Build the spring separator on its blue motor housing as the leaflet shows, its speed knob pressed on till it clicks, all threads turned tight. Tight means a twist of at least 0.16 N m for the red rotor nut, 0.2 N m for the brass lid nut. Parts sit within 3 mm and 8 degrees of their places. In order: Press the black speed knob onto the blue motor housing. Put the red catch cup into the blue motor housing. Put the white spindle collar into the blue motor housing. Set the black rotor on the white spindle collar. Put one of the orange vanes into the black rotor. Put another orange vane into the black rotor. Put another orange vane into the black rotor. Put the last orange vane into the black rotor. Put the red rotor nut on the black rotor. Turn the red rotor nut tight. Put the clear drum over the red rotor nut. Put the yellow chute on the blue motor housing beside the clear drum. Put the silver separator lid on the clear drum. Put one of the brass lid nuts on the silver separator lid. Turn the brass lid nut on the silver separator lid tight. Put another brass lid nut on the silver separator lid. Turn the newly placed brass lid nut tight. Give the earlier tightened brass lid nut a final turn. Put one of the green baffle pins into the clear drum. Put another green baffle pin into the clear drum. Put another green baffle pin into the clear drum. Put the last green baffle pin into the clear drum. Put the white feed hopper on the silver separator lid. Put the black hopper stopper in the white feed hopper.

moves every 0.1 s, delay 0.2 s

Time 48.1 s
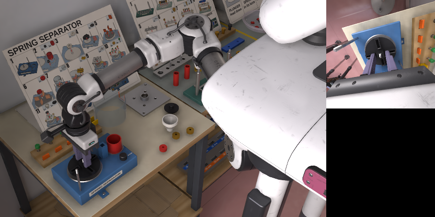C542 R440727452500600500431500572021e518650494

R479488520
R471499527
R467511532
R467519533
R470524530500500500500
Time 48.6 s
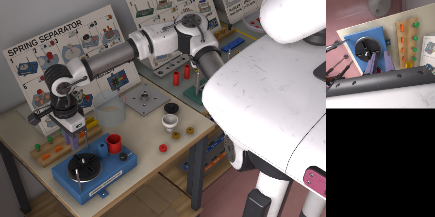C542 R428723463500600500431500572021e513650493

R474526525
R481522518
R489516511
R496509505
R499503501
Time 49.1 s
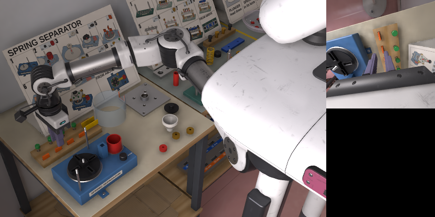C542 R417734475500600499431501572021e505658490

hold
hold
R499508500
R499515500500499500500
R500518500
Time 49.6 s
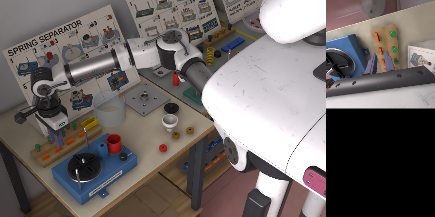C542 R416736476500600500431500572021e503660490

R500515501
R500509500
hold
hold
R500500500500500500495
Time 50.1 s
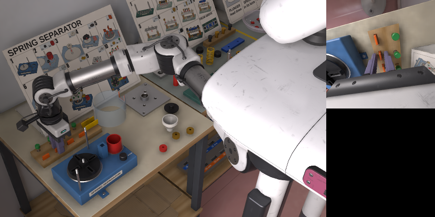C542 R416743476500600500430500571021e503663490

hold
hold
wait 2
R500500500500500500495
hold
R500500500500500500497
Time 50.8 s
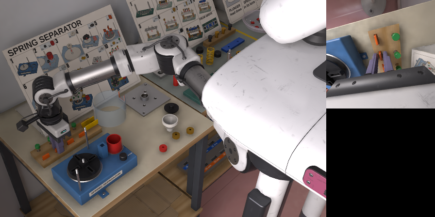C542 R416743476500600500430500571011e503663490

hold
R500500500500500500497
hold
hold
R500498500
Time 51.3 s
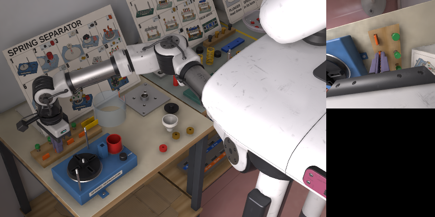C542 R416743476500600500430500571004e503663490

R500491500
R501483499500500500505
R506477491
R512474482
R517474473
R521475467
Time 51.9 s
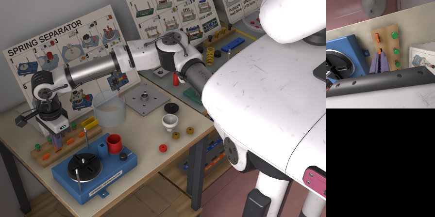C542 R417735473500600500430500571004e505658491

R525479464
R525482462500501500500
R524488464
R521495468
R514503478
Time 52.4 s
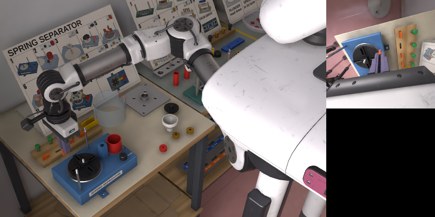C542 R429724455499600501431499572004e511649492

R508507487
R503506494
hold
hold
hold
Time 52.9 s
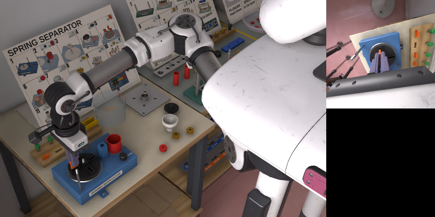C542 R435725446500600500431500572004e511648492

R500504501
R500507501
R499509501
R499509501
R500506500
hold
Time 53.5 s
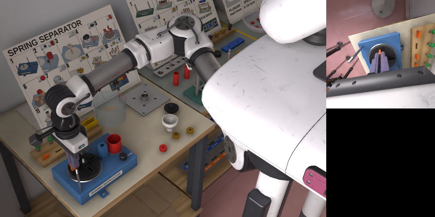C542 R434728446500600500431500572004e510650492

hold
hold
R500501500500500500510
R500501500500500500509
hold
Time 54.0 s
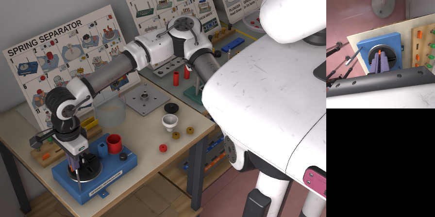C542 R434729446500600500431500572004e510650492

hold
R500498500
R500491501
R499485503500500500508
R496485513
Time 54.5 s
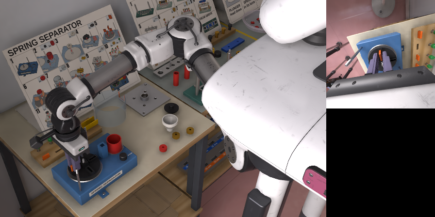C542 R434728446500600500431500572013e511650492

R493490525
R489498537
R487505545
R486510549
R486513548
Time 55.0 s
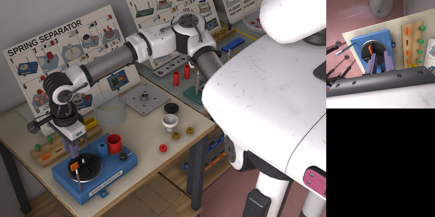C542 R431724459500600500431500572021e514650493

R487518543
R489521537
R493519525500499500500
R496515513
R498508504
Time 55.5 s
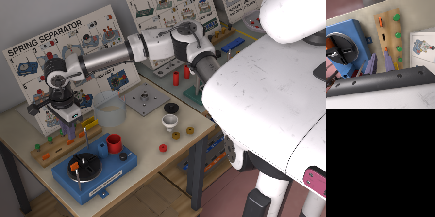C542 R425732482500600500431500572021e512657494

R499503501
hold
hold
R500507499
R500515499501501500500
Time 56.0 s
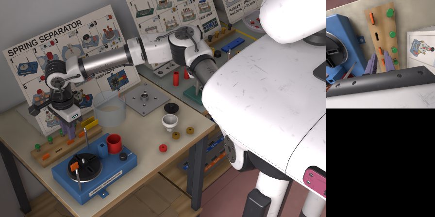C542 R424735484500600500430500571021e512659493

R500518500
R500516500500500500500
R500509500
hold
hold
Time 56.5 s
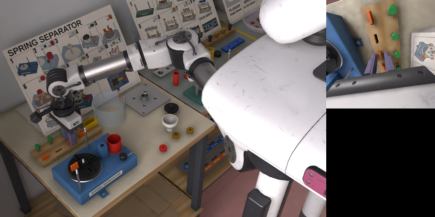C542 R424743483500600500430500572021e511662493

R501500500500500500495
hold
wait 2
R500500500500500500495
hold
R500500500500500500497
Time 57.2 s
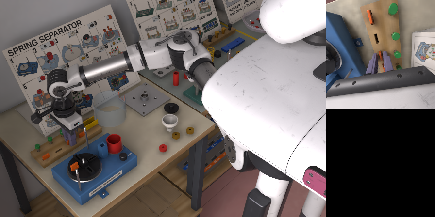C542 R424743483500600500430500572016e511662493

hold
R500500500500500500497
hold
hold
hold
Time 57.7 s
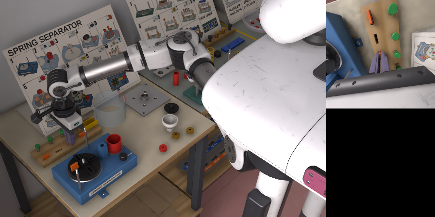C542 R424743483500600500430500572004e511662493

R500495500
R500487500500500500505
R500475499
R502463497
R506456493
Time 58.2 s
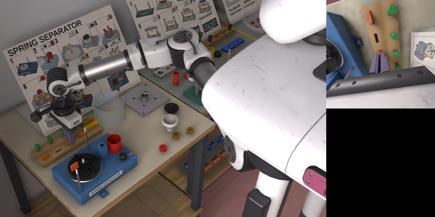C542 R424740483500600500430500572004e512661494

R509453488
R514455483
R519459477
R524468471
R528478467
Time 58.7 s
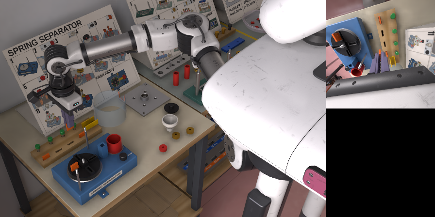C542 R429716477500600501431499572004e519645493

R528493466
R525510468
R520526475e506510504
R513536484e501517505
R507534491e500517505
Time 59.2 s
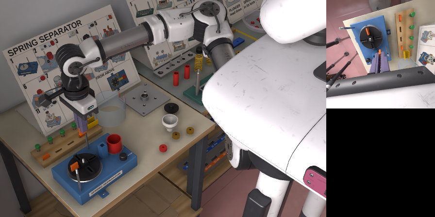C542 R441710462500600501431499572004e525640494

R503526496
R501515498
R500506500
hold
hold
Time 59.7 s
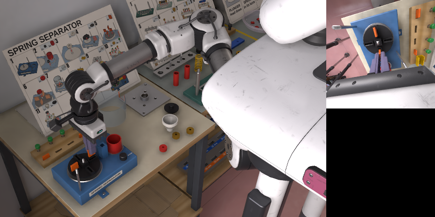C542 R445725457500600500431500572004e525648496

hold
R500503499500502500500
R500507499500504500500
R500510499
R500509500
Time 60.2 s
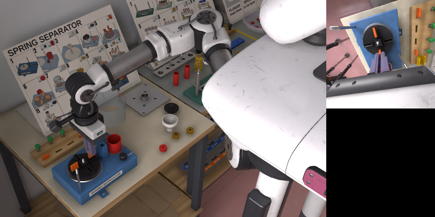C542 R445726456500600500433500574004e525648496

R500505500
R500502500
hold
hold
R500501500500500500510
R500501500500500500509
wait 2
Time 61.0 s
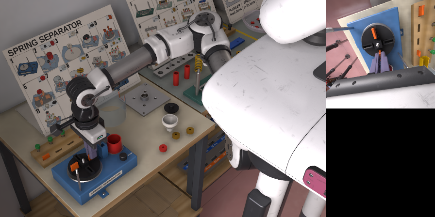C542 R445729456500600500433500574004e524649496

hold
hold
R500495500
R499487500
R492484502500500500508
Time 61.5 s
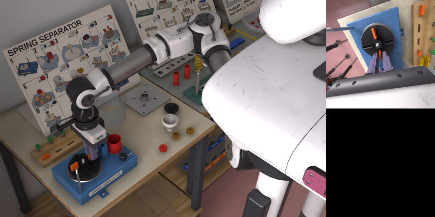C542 R445728456500600500433500574013e524649496

R482488505
R470496509500499500500
R459504512
R453510513500499500500
R451513513
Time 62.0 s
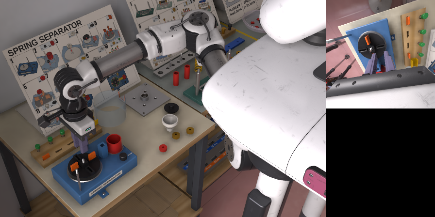C542 R433724460500600500432500574021e516649493

R454515513501498501500
R458518512
R467518509500499500500
R479517506
R490512504
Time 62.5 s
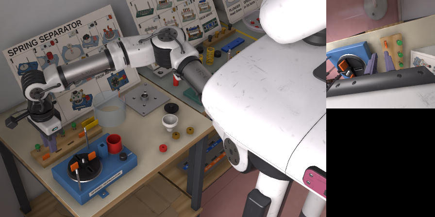C542 R410732467500600500431500572021e497658486

hold
hold
hold
R500508499500500501500
R500516499
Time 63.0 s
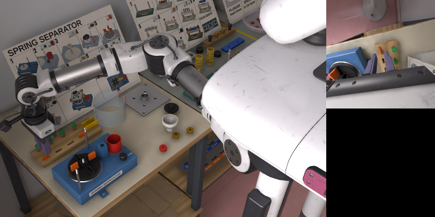C542 R408735468500600500431500572021e495660485

R500519500
R499515500500500500495
R500509500
hold
R500500500
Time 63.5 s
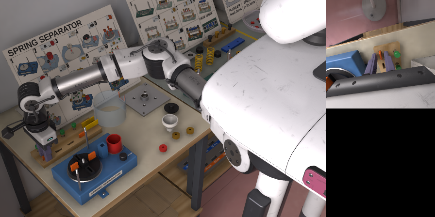C542 R408743468500600500431500572021e495664485

R500499500500500500495
hold
R500500500500500500497
hold
R500500500500500500497
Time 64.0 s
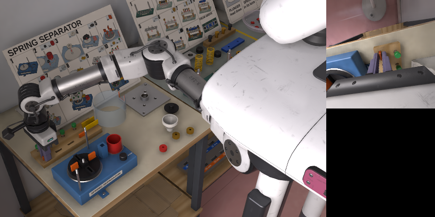C542 R408743468499600500431500572006e495664485

hold
R500498500500499500500
R500491500
R501483499500496500500
R506477497500483500505
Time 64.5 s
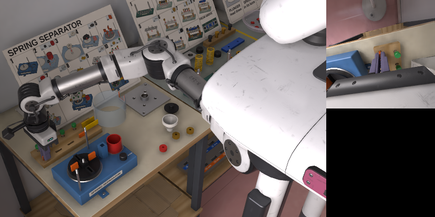C542 R408741468499600500430500571004e495663485

R512476496500470500500
R517479494500465500500
R521482492500464500500
R523485491501464500500
R524486491500464500500
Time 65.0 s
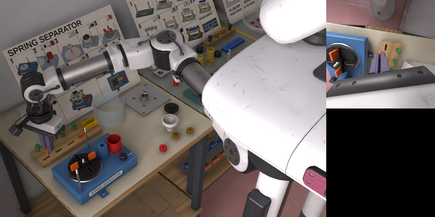C542 R415730465499600500404499529004e501657489

R525488491500464499500
R526490491500464499500
R526493490500464499500
R525496490500465500500
R520501492500470500500
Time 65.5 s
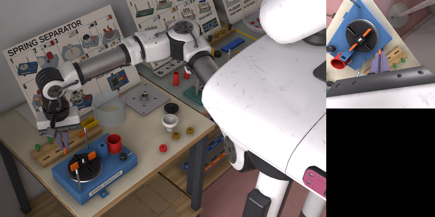C542 R427724460499600500405499469004e510653492

R515505494500477500500
R508505497500487500500
hold
hold
hold
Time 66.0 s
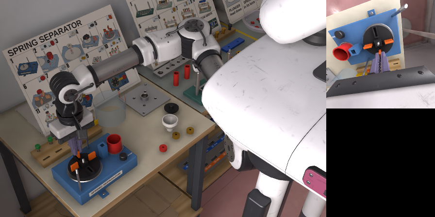C542 R435725457499600500426499433004e517654495

R499504500500500499500
R499507501
R500509501
R500509500
hold
hold
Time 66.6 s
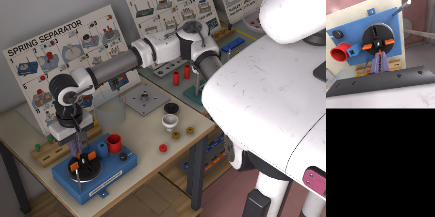C542 R435728457500600500426500433004e516656495

R500501500
hold
R500501500500500500510
R500501500500500500509
hold
hold
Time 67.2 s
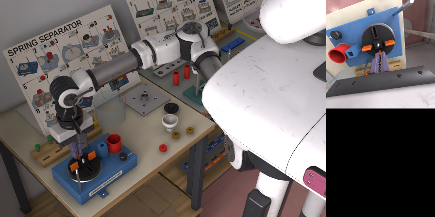C542 R435729457500600500426500433004e516656495

R500499500500501500500
R500490500500503500500
R500479501500506500508
R499467507500518500500
R498461515500530500500
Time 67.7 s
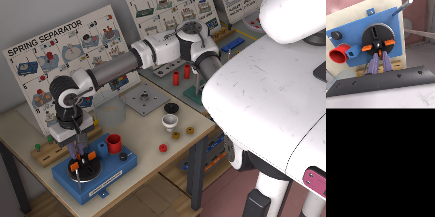C542 R435727457500600500425500434013e516655494

R497468528500536500500
R496481539500538500500
R496497545500538500500
R496511546500538500500
R496524541500538500500
